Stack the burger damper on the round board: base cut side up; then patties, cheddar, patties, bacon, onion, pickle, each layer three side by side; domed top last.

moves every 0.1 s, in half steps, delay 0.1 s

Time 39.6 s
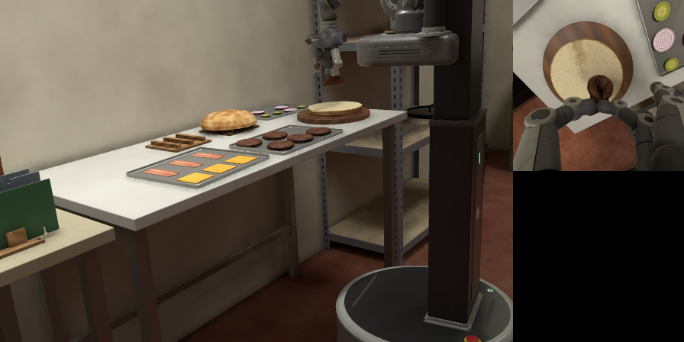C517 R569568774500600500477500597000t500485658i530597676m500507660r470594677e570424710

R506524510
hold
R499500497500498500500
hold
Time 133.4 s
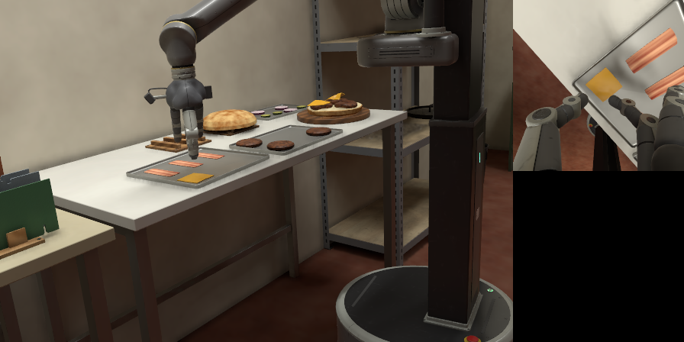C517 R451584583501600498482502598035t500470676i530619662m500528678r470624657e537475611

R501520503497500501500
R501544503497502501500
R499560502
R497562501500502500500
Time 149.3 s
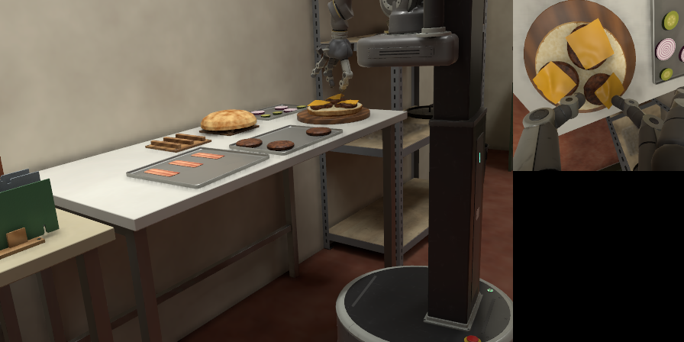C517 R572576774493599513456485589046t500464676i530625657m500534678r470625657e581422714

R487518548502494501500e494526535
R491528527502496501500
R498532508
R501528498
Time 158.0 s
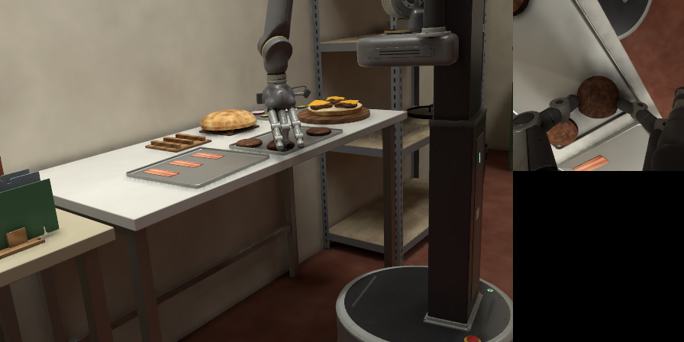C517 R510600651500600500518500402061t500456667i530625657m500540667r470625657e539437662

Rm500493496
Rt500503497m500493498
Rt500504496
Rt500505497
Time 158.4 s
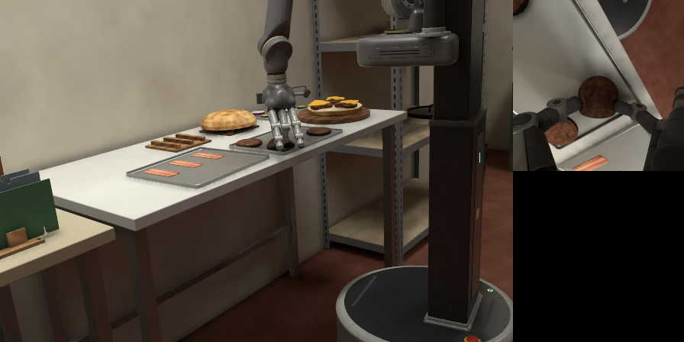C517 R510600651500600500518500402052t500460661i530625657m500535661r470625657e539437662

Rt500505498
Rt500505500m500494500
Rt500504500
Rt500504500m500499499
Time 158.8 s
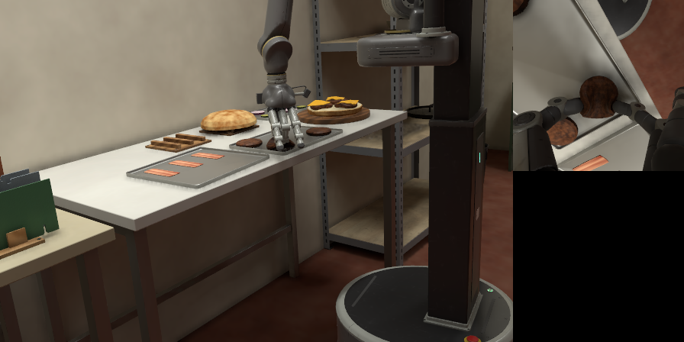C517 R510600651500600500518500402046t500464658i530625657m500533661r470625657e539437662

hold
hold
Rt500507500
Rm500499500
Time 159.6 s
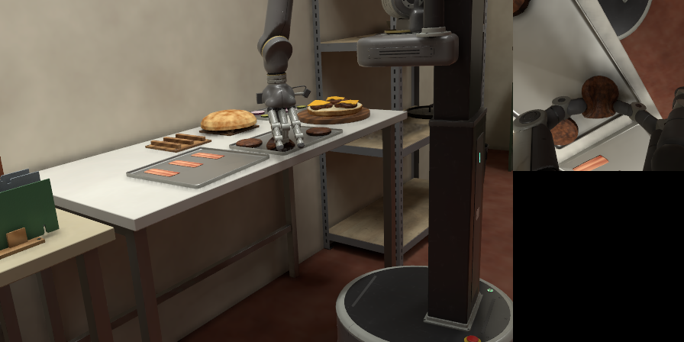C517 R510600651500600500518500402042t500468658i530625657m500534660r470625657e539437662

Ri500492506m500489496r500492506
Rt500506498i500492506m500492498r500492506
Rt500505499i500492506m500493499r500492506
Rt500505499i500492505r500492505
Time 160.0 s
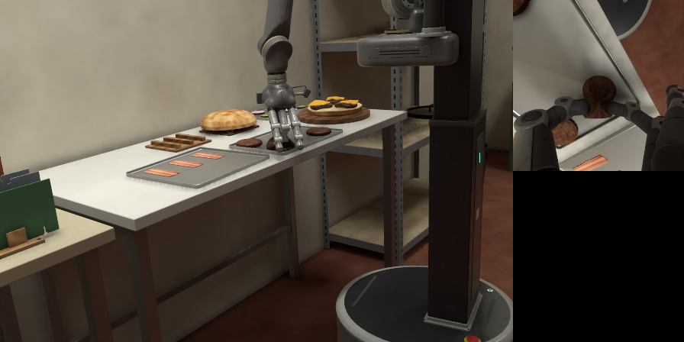C517 R510600651499600500518500402028t500473656i530615665m500524656r470615665e539437662

R500504500498500499500t500506499i500492505m500494499r500492505
Rt500506499i500492505m500494499r500492505
R499506502t500506499i500492505m500494499r500492505
R500508500497500501500i500493504m500494499r500493504
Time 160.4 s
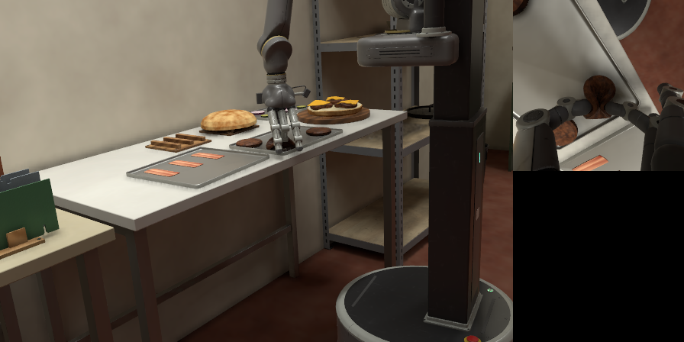C517 R510600651500600499518499402020t500477655i530605671m500521656r470605671e539437663

R500508500496500500500t500505500m500494500r500496502
R502508501497500498500
R502510501497500498500t500505500i500498501m500494500r500498501
R500510500496500500500t500505499m500494499
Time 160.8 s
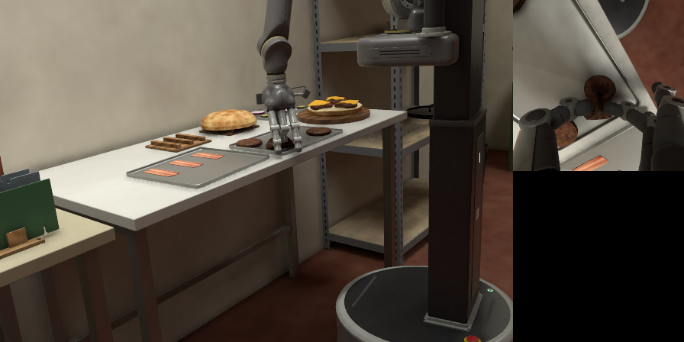C517 R510600651500600497518497402014t500480655i530599675m500517656r470599675e538437666

R499512502496500500500t500505499m500494499
R502512501496500500500m500494499r500499500
R500512500497500498500t500505500i500499500
R500512500497500498500m500494499r500499500
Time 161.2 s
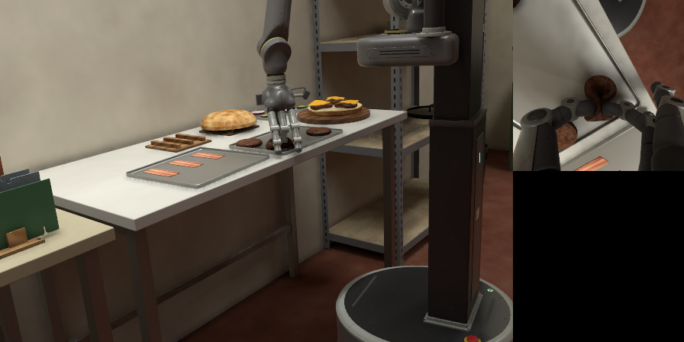C517 R510601651500600494518494402010t500482654i530598676m500516656r470597676e537438670

R501512498i500499500r500498501
R503512499498500499500i500498501m500494499
R501512498497500498500
R500512500
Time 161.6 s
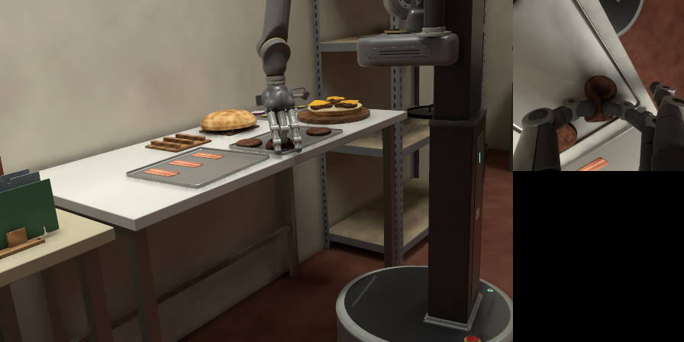C517 R510602651501600492518492402008t500484654i530596676m500516656r470595676e536439673

hold
hold
Rm500494499
hold
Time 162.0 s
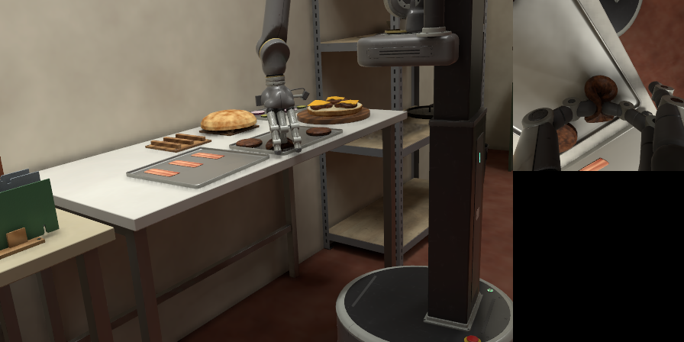C517 R509602652501600491518491402008t500484654i530595677m500515656r470595677e536440675

hold
R501508498t500504500m500494499
R501506498
R501504498
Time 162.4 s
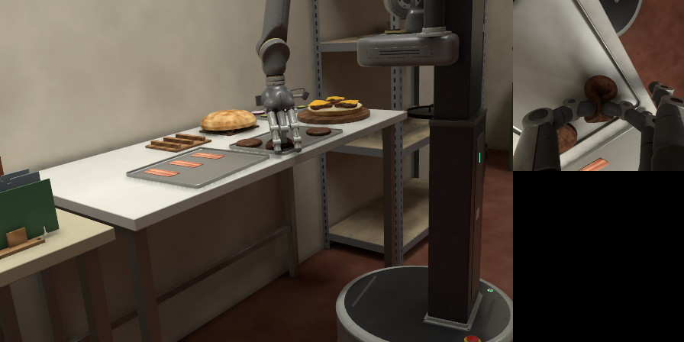C517 R509602652501600491518491402007t500484654i530595677m500515656r470595677e536440675

R501502498m500493499
R501500498
R501498498t500504500
R500496500m500492498
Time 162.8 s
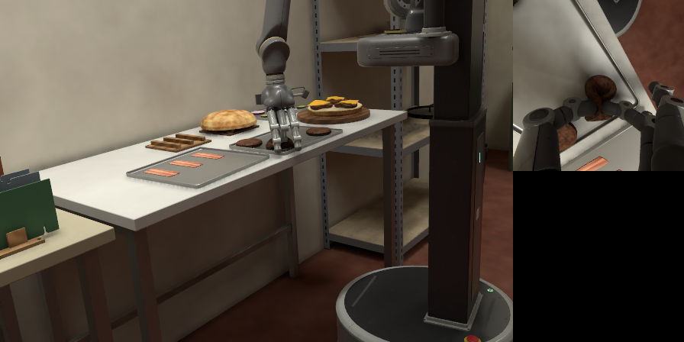C517 R510601651501600491518491402007t500485655i530595677m500515657r470595677e537439675

R500492500502500501500t500505499m500492497
R500480500508500502500
R501464498512500502500t500505498m500491496
R503442499511500502500t500506498e547454458
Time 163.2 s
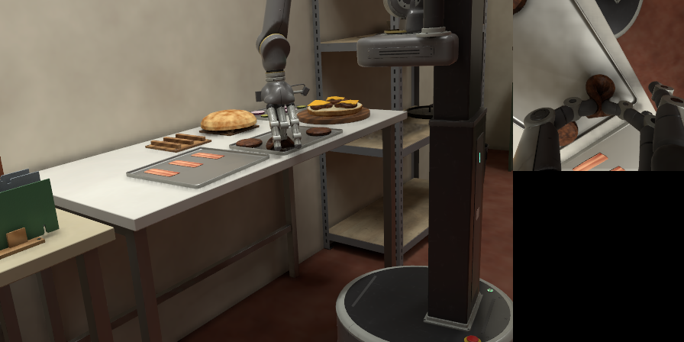C517 R510598652501600493518493402006t500485656i530595677m500515658r470595677e539436672

R502424504508500502500m500491496e561444482
R506408513m500491496e573440510
R510402522501502498500t500506497
R517404535501504498500m500490495
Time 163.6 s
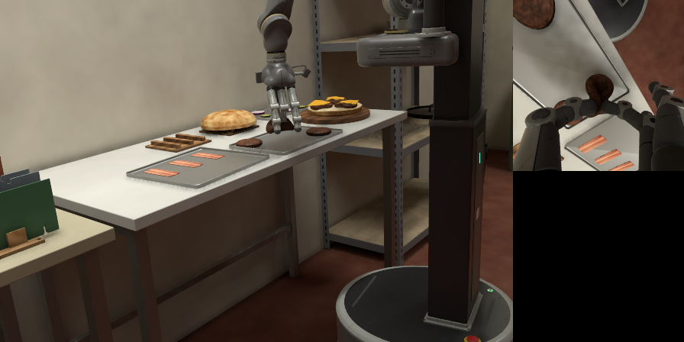C517 R510582653499600499518500402004t500486657i530595677m500514659r470595677e553424668

R523414548501506498500t500506497
R533438567500508500500
R542466584498510499500
R546486593499510497500t500506497
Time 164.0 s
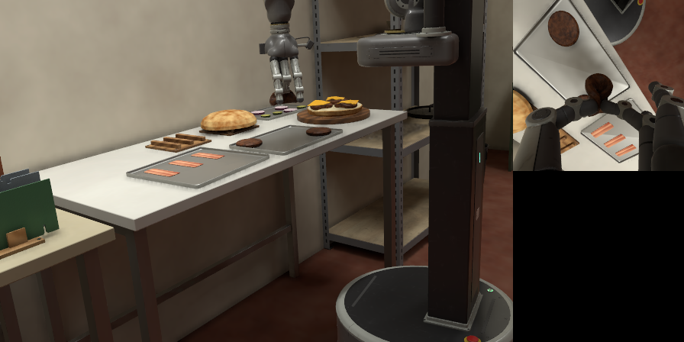C517 R516564663499600500513500401003t500487657i530595677m500513659r470595677e572413674

R547498596501510498500m500490495
R547502596501510498500
R547500596501510498500t500506497
R549500595501510498500m500490495
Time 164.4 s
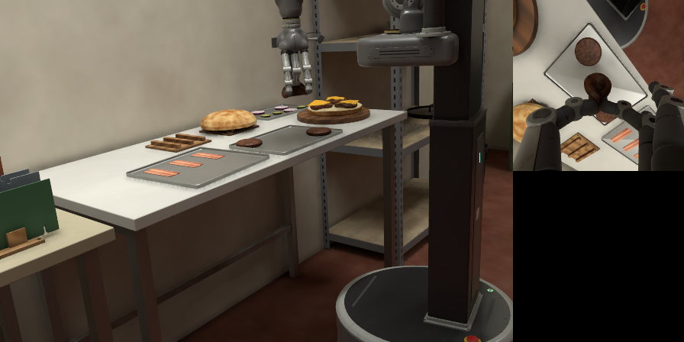C517 R526562684499600499506499400002t500487657i530595677m500513659r470595677e581410680

R548500594503510499500
R548500594502512501500
R547500596500512500500t500507497
R548500597501510498500
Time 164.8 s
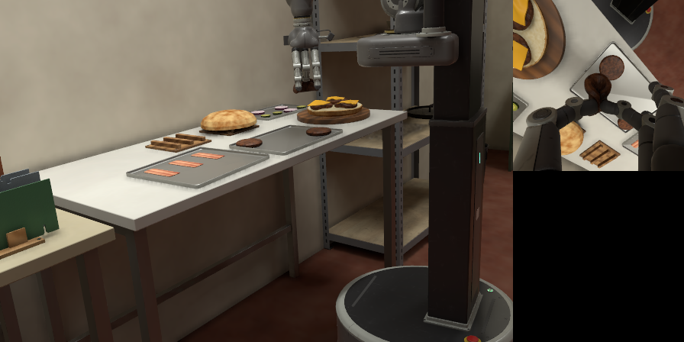C517 R537562705499600499498499400002t500488657i530595677m500513659r470595677e586409685

R547500596503510499500m500490495
R548500594503510499500
R548500594501510498500m500489494
R547500596501510498500
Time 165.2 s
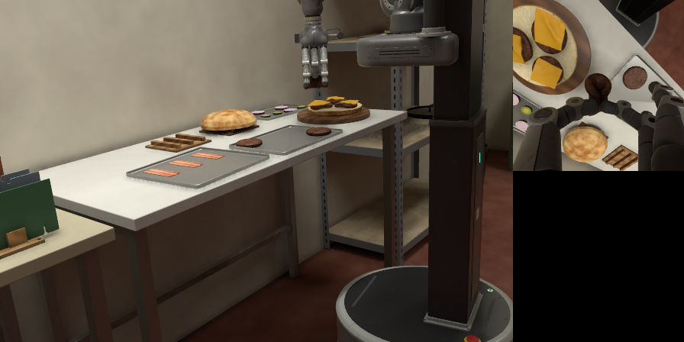C517 R548562726499600499490499401001t500488658i530595677m500513659r470595677e589410692

R548502594503512499500e502510533
R548500594503512499500t500507496e501512535
R546500593501510498500e505514540
R547500596500510500500m500490495e507518543
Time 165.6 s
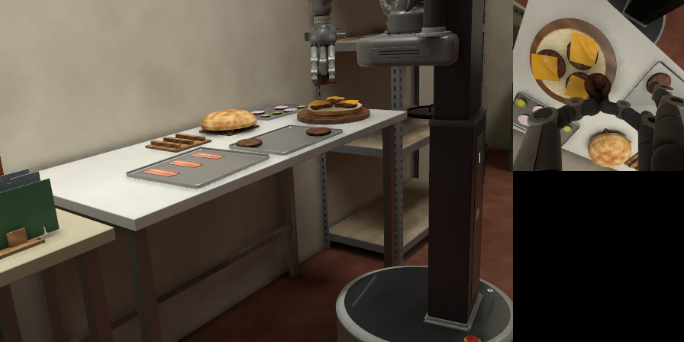C517 R558562747500600499482499402000t500489658i530595677m500511659r470595677e590413700

R548502594502510501500e508518546
R544508588503510499500
R540518578501508498500
R526530554501506498500
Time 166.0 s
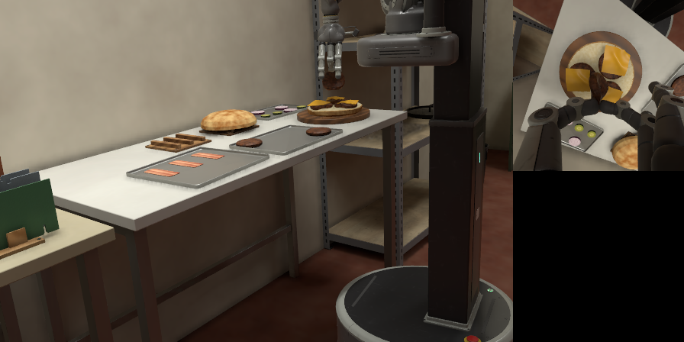C517 R569563768499600499474499403000t500489657i530595677m500511659r470595677e592417711

R514536529
R504522509
R500506500502500501500
hold
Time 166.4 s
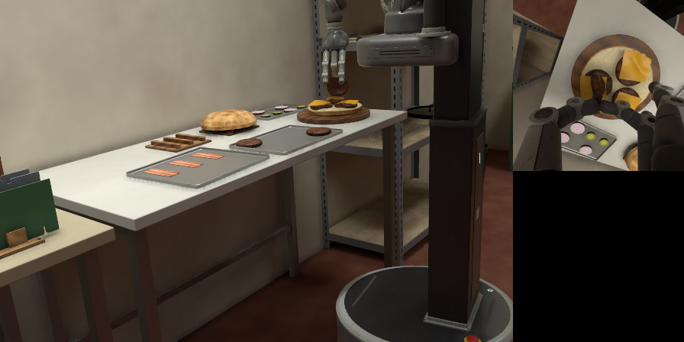C517 R573570776500600499471499404000t500489657i530595677m500511659r470595677e591422720

hold
hold
hold
hold
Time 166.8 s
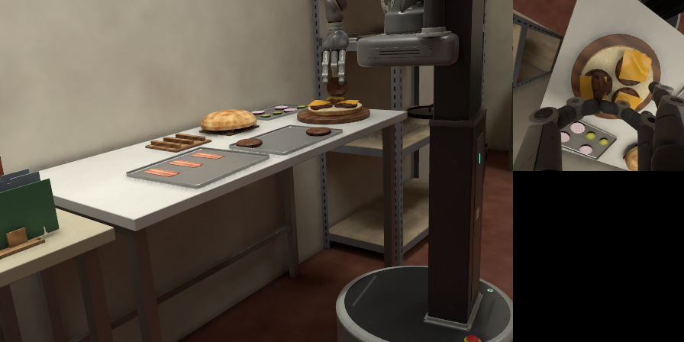C517 R573570776500600499471499404000t500489657i530595677m500511659r470595677e592422720

hold
hold
hold
hold
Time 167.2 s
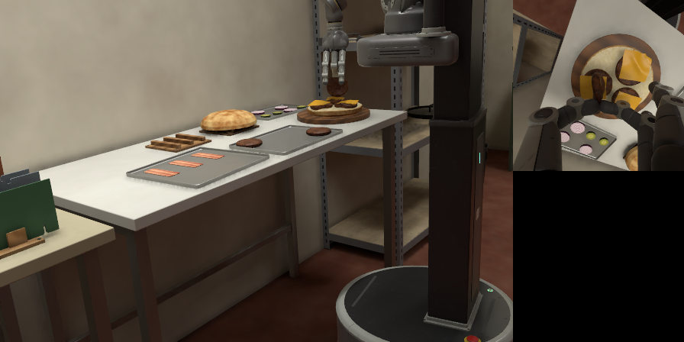C517 R573570776500600499471499404000t500489657i530595677m500511659r470595677e592422720

hold
R493500484
R485500470503500499500
R482504467
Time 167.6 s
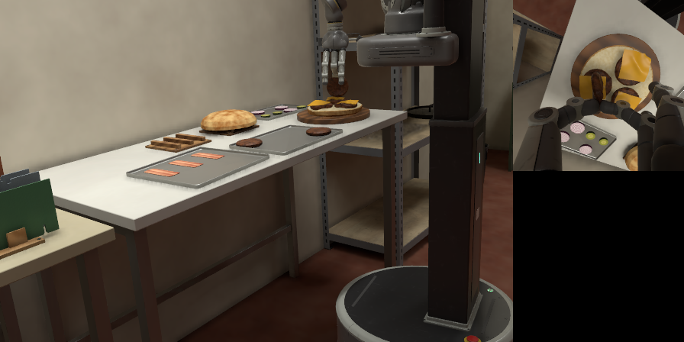C517 R572570775500600499471499404000t500489657i530595677m500511659r470595677e592421719

R486510476
R497514498
R506514517
R509510528
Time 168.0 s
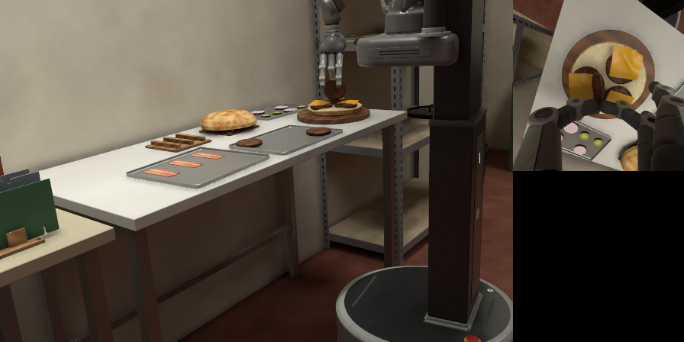C517 R569572770500600501471501404000t500489657i530595677m500511659r470595677e589421718

R509508533
R509510533
R510516531
R509520528
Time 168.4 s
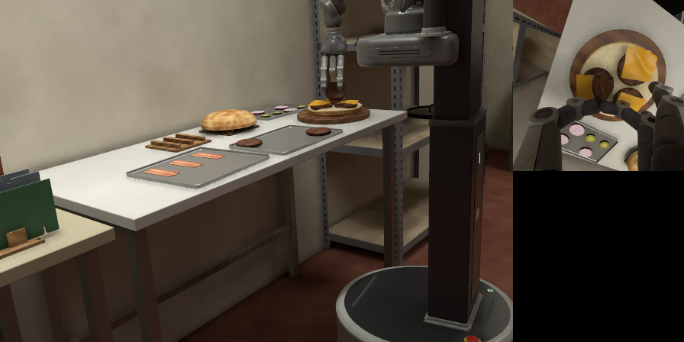C517 R572574777500600500471500404000t500489657i530595677m500511659r470595677e590424723

R507524525
R505526519
R505528512
R501518505
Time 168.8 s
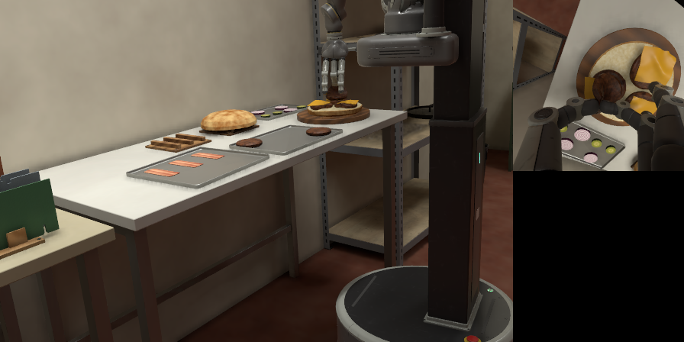C517 R573579782500600500471500404000t500489657i530595677m500511659r470595677e590429729

hold
hold
hold
hold
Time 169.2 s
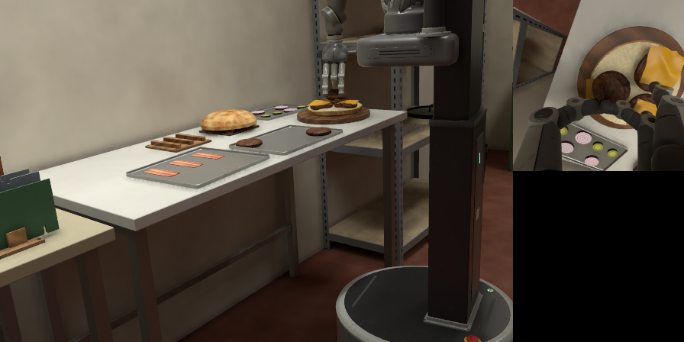C517 R573582783500600500471500404000t500489657i530595677m500511659r470595677e590430730

Ri500500499
Rt500499499i500508496m500498498r500508496
Rt500485502i500517491m500512501r500520488
Rt500477500i500522487m500522501r500521487
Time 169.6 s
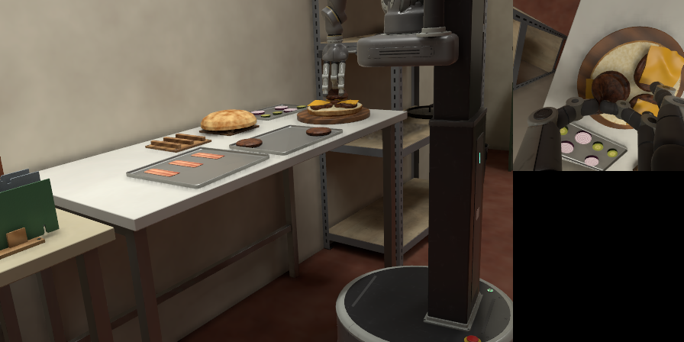C517 R573582783500600500471500404001t500487658i530599674m500511659r470599675e590430730

Rt500477500i500518488m500522501r500516489
Rt500482500i500514489m500513501r500513490
Rt500492500i500509493r500509493
hold
